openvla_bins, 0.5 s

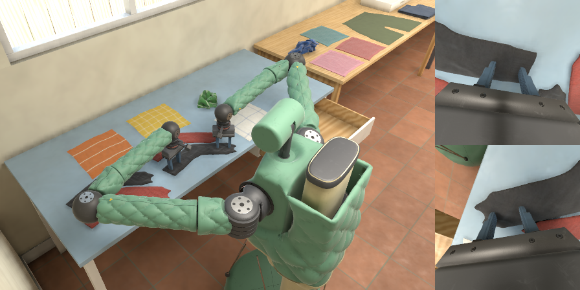R 31 2 1827, 1 75 66, -100 1 0, 49. L -211 92 1728, 1 75 66, -57 55 -61, 49. Base. Camera 2031, -1 -75 -66

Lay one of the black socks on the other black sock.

128 132 131 128 128 128 114 128 132 131 128 128 128 114 128 128 128
